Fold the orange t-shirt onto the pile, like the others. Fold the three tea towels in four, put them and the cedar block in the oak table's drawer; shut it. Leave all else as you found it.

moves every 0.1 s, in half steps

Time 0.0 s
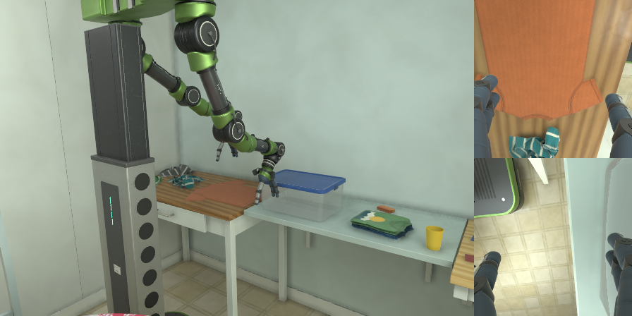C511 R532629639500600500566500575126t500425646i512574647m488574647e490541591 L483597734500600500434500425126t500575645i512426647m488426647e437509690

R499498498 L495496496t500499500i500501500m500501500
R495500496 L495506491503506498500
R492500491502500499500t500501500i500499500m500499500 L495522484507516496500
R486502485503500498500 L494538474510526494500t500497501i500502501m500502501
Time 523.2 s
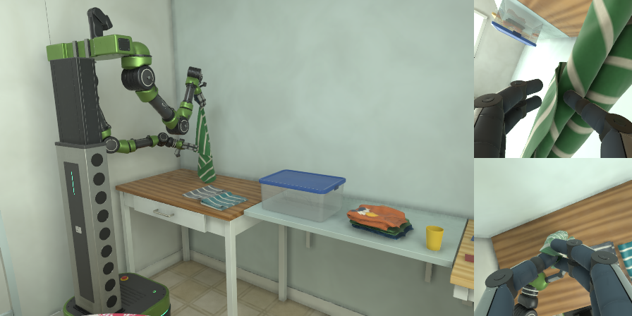C511 R443526807528590533559511420000t500497640i512506645m488506644e415550733 L432596803593518469523535591025t500522645i512479647m488479647e309577749

L503498498t500496500i500505500m500505500
hold
L503500498t500499502i500503501m500503501
L503500498t500497501i500504500m500504500
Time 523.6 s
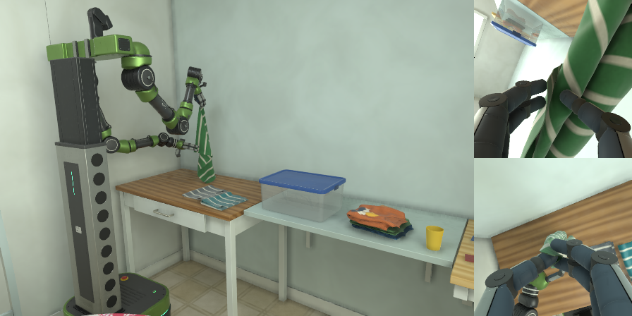C511 R443526807528590533559511420000t500497640i512506645m488506644e415550733 L433596803593518469523535591015t500517645i512485647m488485647e309577750

L505500497t500496500i500505500m500505500
Lt500498499i500502499m500502499
Lt500490496i500508497m500508497
Lt500496499i500503499m500503499
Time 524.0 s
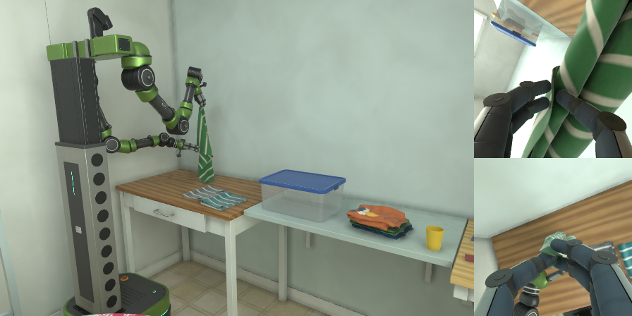C511 R443526807528590533559511420000t500497640i512506645m488506644e415550733 L434596803593518469523535591002t500510643i512491645m488491645e310576750

Lt500488495i500509497m500509497
Lt500483491i500514494m500514494
Lt500480488i500517492m500516492
hold
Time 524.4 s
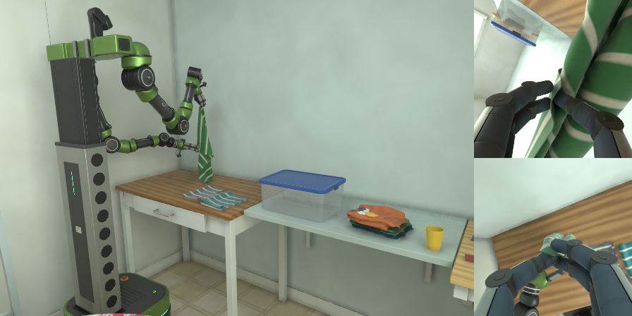C511 R443526807528590533559511420000t500497640i512506645m488506644e415550733 L434596803593518469523535591000t500509643i512492645m488493644e310576750

hold
Lt500480489m500515493
hold
hold
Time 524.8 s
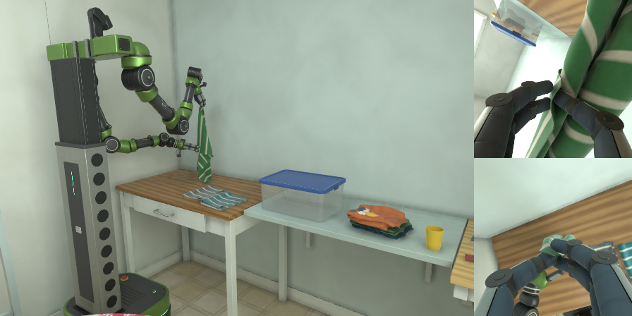C511 R443526807528590533559511420000t500497640i512506645m488506644e414550733 L434596803593518469523535591000t500509643i512492645m488493644e310576750

hold
hold
hold
hold
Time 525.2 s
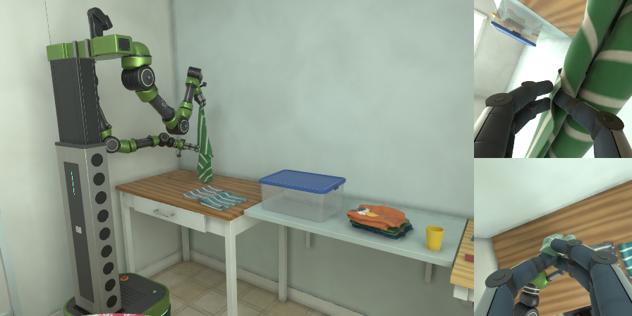C511 R443526807528590533559511420000t500497640i512506645m488506644e414550733 L434596803593518469523535591000t500509643i512492645m488493644e310576750

hold
hold
hold
hold
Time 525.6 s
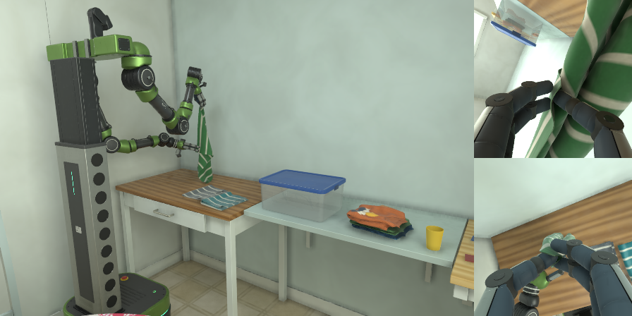C511 R443526807528590533559511420000t500497640i512506645m488506644e414550733 L434596803593518469523535591000t500509643i512492645m488493644e310576750

hold
R498498497504504500500 L486496508509498504500
R499498494507510500500 L476492519518498510500
R499500494510512501500 L465488528524496513500
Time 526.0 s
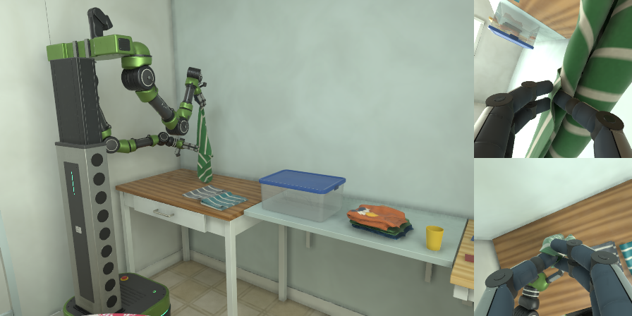C511 R443526806529589534557513419000t500497640i512506645m488506644e414551732 L432596805593523471522530593000t500509643i512492645m488493644e309577750

R500500493513514502500 L462484530526496517500
R500500493513514502500 L459482529526496517500
R500502493514514503500 L462478530528496516500
R500500493513514502500 L462478530528496516500
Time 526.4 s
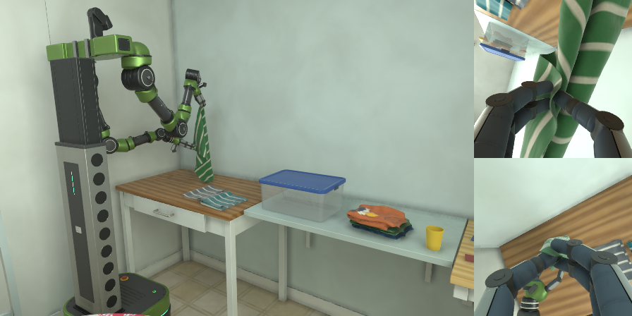C511 R443527806531587538550519416000t500497640i512506645m488506644e413554729 L425593810591535477517517597000t500509643i512492645m488493644e307577749

R500502493513514502500 L462476530528496516500
R500502493513514502500 L460476531528496516500
R500502493513512502500 L460474531528496516500
R501504490514514503500 L460472531528496516500
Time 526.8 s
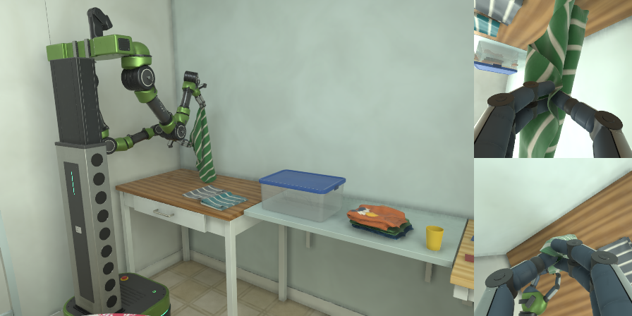C511 R444527805533585542543526414000t500497640i512506645m488506644e411557726 L419590815587547486514503599000t500506642i512494645m488494644e305578748

R501502490514514503500 L460468531529496518500
R501504490514514503500 L461464533529496518500
R502504492513514502500 L461462535529496518500
R500506493513514502500 L460458538528496516500
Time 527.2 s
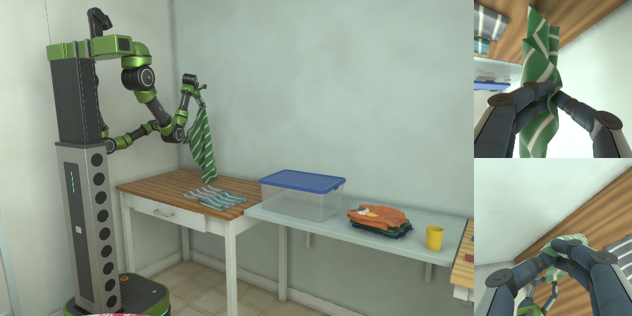C511 R444528804535582546536533413000t500497640i512506645m488505644e409560723 L412585821582557496513488598000t500506642i512494645m488494644e304578748

R500508493513514502500 L460454538528496516500
R499508491514514503500 L462450537529494518500
R501508490514514503500 L462448537529494518500
R501508490514514503500 L464446538529494518500
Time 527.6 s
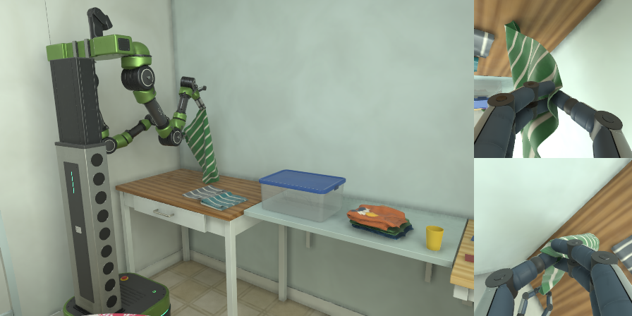C511 R445529803537579549528541413000t500497640i512506645m488505644e406564719 L406577828577564509512473596000t500506642i512494644m488494644e305578749

R501510490513514502500 L466444537529496518500
R502510492513516502500 L468444533529496518500
R500510493513516502500 L469444530529496518500
R500510493514514503500 L473442528529496518500
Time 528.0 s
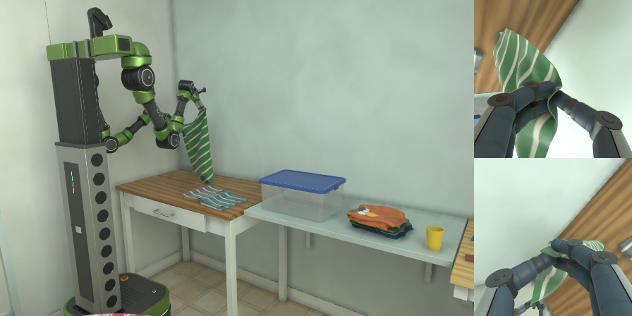C511 R445531802540576551520547414000t500497640i512506645m488505644e403567714 L401568834570569521513459590000t500506642i512494644m488494644e306577751

R499512491514514503500 L474440527529496518500
R499512491515514502500 L477438523529496518500
R498514489514514501500 L478436522531496517500
R499516491513514502500 L480434521531496517500
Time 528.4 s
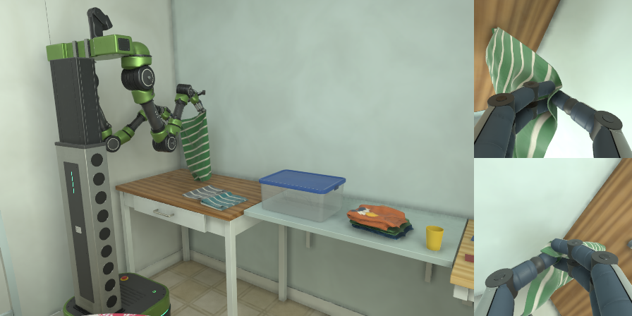C511 R445533801543572554513554417000t500497640i512506645m488505644e400570709 L397558839562571535516446583000t500506642i512494644m488494644e309576753

R499518491514516503500 L480434521529496518500
R499518491514516503500 L482430520529494518500
R498518492514516503500 L484428519529494518500
R498518492513514502500 L484426516529496518500
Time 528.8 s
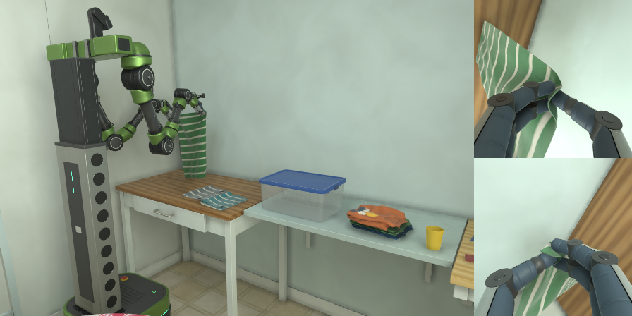C511 R446537800547569555504560420000t500497640i512506645m488505644e396573704 L394547843554570548519435573000t500506642i512494644m488494644e312575756

R498518492513514502500 L486428515528496516500m500515493
R498514492 L490448511521498511500
hold
hold
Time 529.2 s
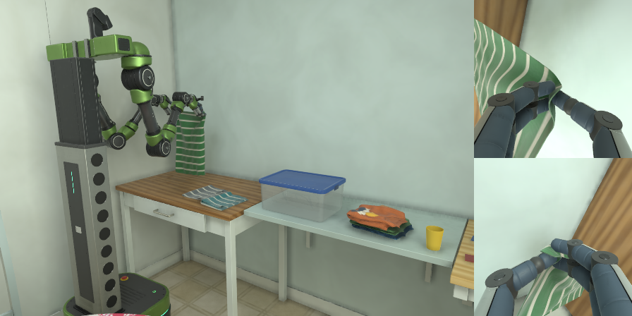C511 R445539799549567556500564423000t500497640i512506645m488505644e394575700 L393539845549567556523428566000t500506642i512494644m488494644e315573759

hold
hold
L498498497
hold
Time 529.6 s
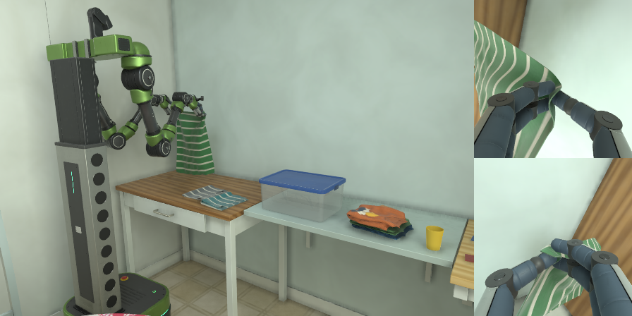C511 R445539799549567556500564423000t500497640i512506645m488505644e393575700 L393539845549567556523428566000t500506642i512494644m488494644e315573759

hold
hold
hold
R499498498
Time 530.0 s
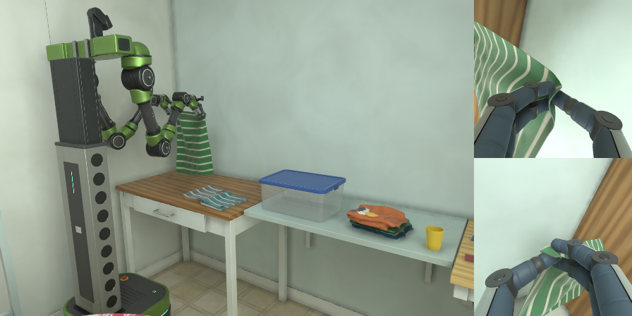C511 R445539799549567556500564423000t500497640i512506645m488505644e393575700 L393539845549567556523428566000t500506642i512494644m488494644e315573759

hold
hold
hold
hold
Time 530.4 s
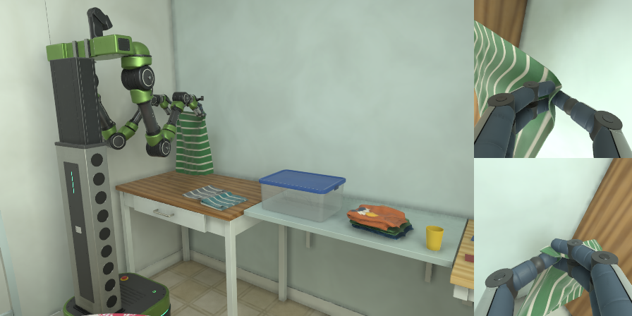C511 R445539799549567556500564423000t500497640i512506645m488505644e394575700 L393539845549567556523428566000t500506642i512494644m488494644e315573759

hold
hold
hold
hold
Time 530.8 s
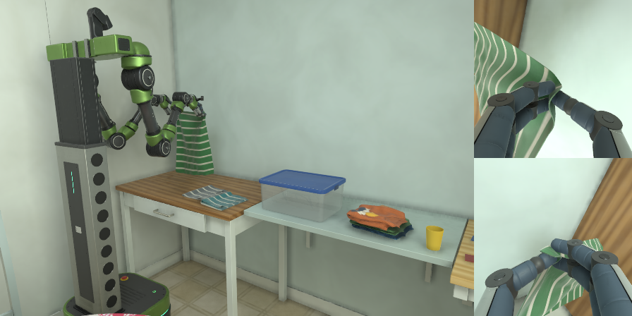C511 R445539799549567556500564423000t500497640i512506645m488505644e394575700 L393539845549567556523428566000t500506642i512494644m488494644e315573759

hold
hold
hold
R498516497 L496516498498500501500
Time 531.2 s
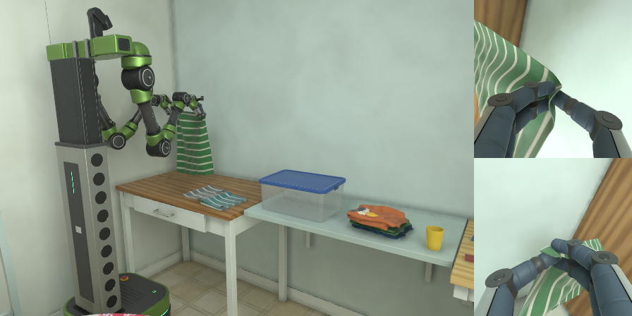C511 R445539799549567556500564423000t500497640i512506645m488505644e394575700 L393539845549567556523428566000t500506642i512494644m488494644e315573759

R496534493499500503500 L495534496
R494548490496500505500 L493548492498500504500
R490546487496500505500 L490546487496500505500
R483540480493500504500 L483540480494500506500
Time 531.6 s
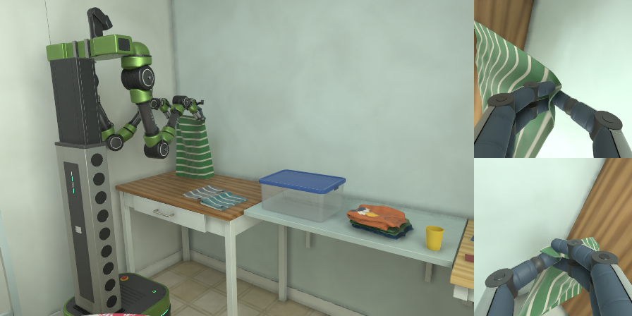C511 R444546798547569555499562422000t500497640i512506645m488505644e392576696 L392546844547569555524430567000t500506642i512494644m488494644e313574756

R476536472491500505500 L474534471492500507500
R467530461490498506500 L466530462491500508500
R461526454490498506500 L459528455491500508500
R457524451488498507500 L457524451489500509500
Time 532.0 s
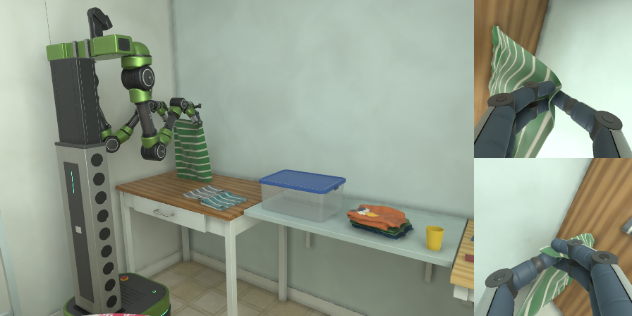C511 R439552792545573551498558419000t500497640i512506645m488505644e389578690 L386552838545574551527435571000t500506642i512494644m488494644e308576752

R459520450486498508500 L457522451487500510500
R460520452486498511500 L461518454486500511500
R462518455486498511500 L462516455487500513500
R462516455484496512500 L462516455487500513500
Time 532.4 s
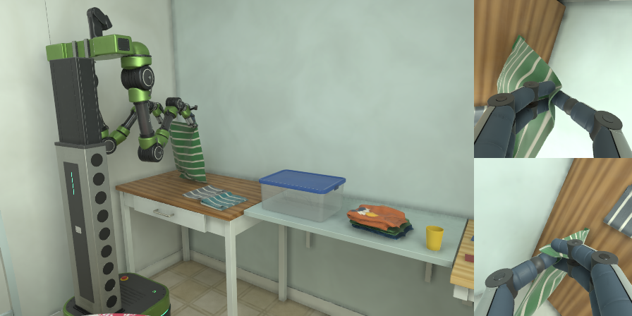C511 R433555784540580546496551414000t500497640i512506645m488505644e387579686 L380555830540580545531442575000t500506642i512494644m488494644e305578748

R461516454483496510500 L461516454487500513500
R460514452483496510500 L460516452486500511500
R460516452485498509500 L460518452485500514500
R460518452486498511500 L458518453485500514500
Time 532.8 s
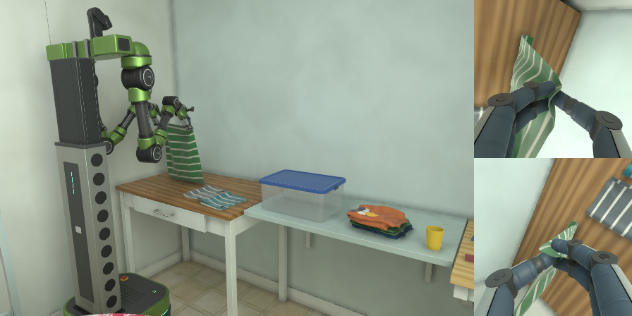C511 R426558777534586539495543410000t500497640i512506645m488505644e385579683 L373558823534586539535450579000t500506642i512494644m488494644e302578745

R460522452486498511500 L459520455485500514500
R460528452482496513500 L461526454485500514500
R460534452482492513500 L460532452485500514500
R460540452479490512500 L460540452483500515500
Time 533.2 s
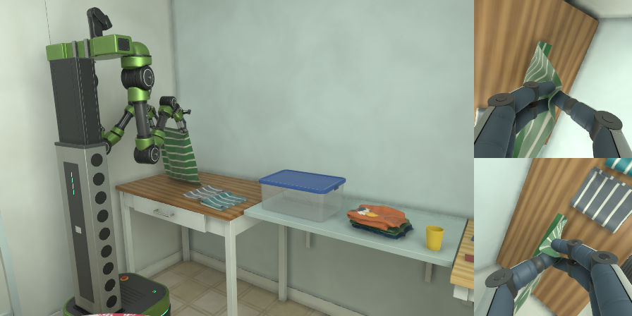C511 R419563769527591532495534406000t500497640i512506645m488505644e383580678 L367563815527591531538460583000t500506642i512494644m488494644e299579742

R460546452479490512500 L457546451483500515500
R459550450479492512500 L457552451481500516500
R459556450480492514500t500515492 L457556451481500516500
R459558450480492514500 L457558451481500516500
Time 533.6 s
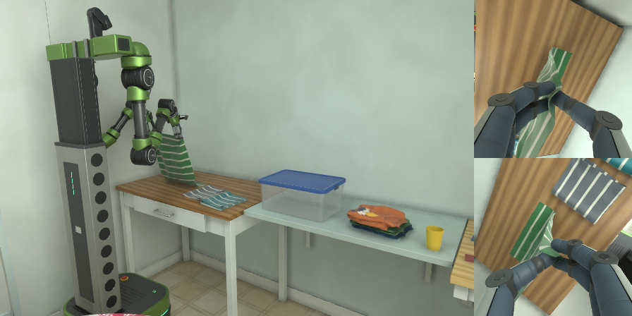C511 R413570762520595523497524403000t500497640i512506645m488505644e381580672 L360571808520595523541470586000t500506642i512494644m488494644e293580737

R459560450480490514500 L459558450481500516500
R460560452480490514500i500484492 L460558452481500516500
R461558454480490514500 L461558454483500515500
R462556455482492513500 L462556455485500514500
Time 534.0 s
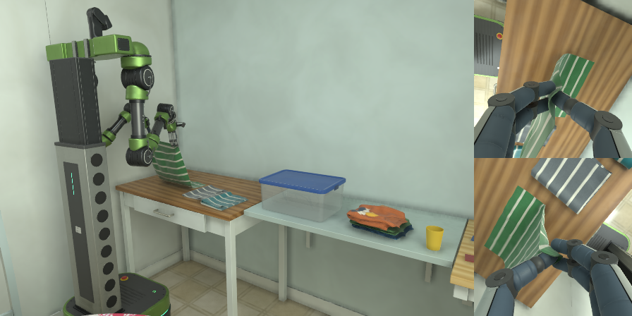C511 R406582753510599512502512401000t500497641i512506645m488505644e378579663 L353582799511599512543484589000t500506642i512494644m488494644e287580732

R462556455484492512500 L462556455487500513500
R462556455486494511500 L462556455486500511500
R462556455487494510500 L462556455486500511500
R462556455487494510500 L462556455486500511500
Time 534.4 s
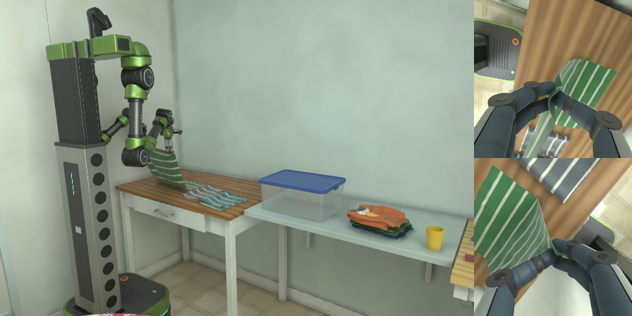C511 R399591746504600504505504400000t500497641i512506645m488505644e376578655 L347591792504600504544494590000t500506642i512494644m488494644e280579726

R463556454487494510500 L463556457487500513500
R464554456487494513500 L464556459488500512500
R466552459487494513500 L465554461488500512500
R467548461487494513500 L466548462487500510500
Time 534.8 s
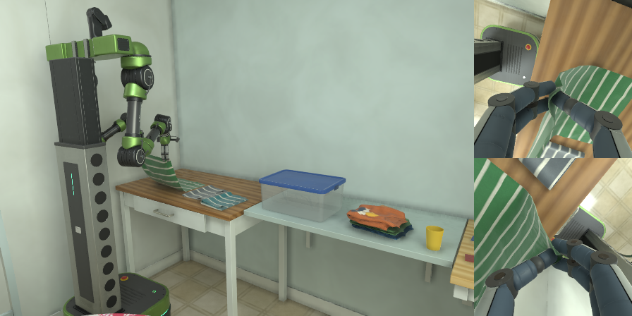C511 R394600739497600497508497400000t500497641i512506645m488505644e374576647 L341600785497600497544504590000t500506642i512495644m488494644e274578721

R468546463487494510500 L466544462486498511500
R470540465489494509500 L468540463487498510500
R470538465489496509500 L471536466489500509500
R471532466492496510500 L472532468491500508500
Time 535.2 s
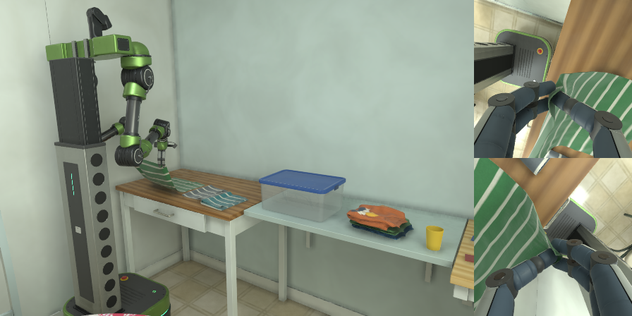C511 R389606734493599491511492401000t500497641i512506645m488505644e373574642 L336606780493599491543511589000t500506642i512495644m488494644e269576717

R473530467492496510500 L473530470491500508500
R475526470492496510500 L474526469491500508500
R478524471491496508500 L476524472491500508500
R483516480 L484516481
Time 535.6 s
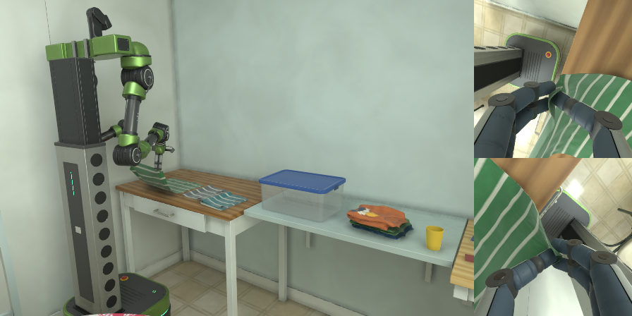C511 R384611728487598485514487402000t500497641i512506645m488505644e372573638 L331611774488598485543519589000t500506642i512495644m488494644e266575715

hold
hold
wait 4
R501500502
hold
